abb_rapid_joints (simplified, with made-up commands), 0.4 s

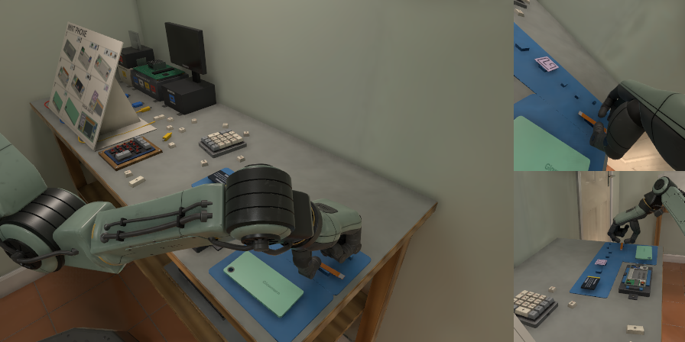R joints 70 26 90 35 -88 -56, 406 -530 19, 10 -12 -99, 98 -14 11, 3, tips 22 40 129, 24 73 131, 8 52 90, -13 48 79. Torso joints 554. Camera 40 -660 461, 67 48 -56, 58 -82 -2
MoveAbsJ [70.4,26.0,90.1,34.8,-87.9,-56.0], v10, fine, tool0;
g_MoveTo 2.9;
Set_thumb [22.4,40.5,129.0];
Set_index [24.4,72.6,130.5];
Set_middle [7.7,52.3,89.7];
Set_ring [-13.4,48.3,79.4];
Set_torso [554.4];

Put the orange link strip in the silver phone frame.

MoveAbsJ [69.8,31.2,81.4,34.1,-94.3,-53.2], v100, fine, tool0;
g_MoveTo 2.6;
Set_thumb [22.3,41.2,128.4];
Set_index [24.2,72.0,129.9];
Set_middle [7.4,52.3,89.4];
Set_ring [-12.9,48.3,79.4];
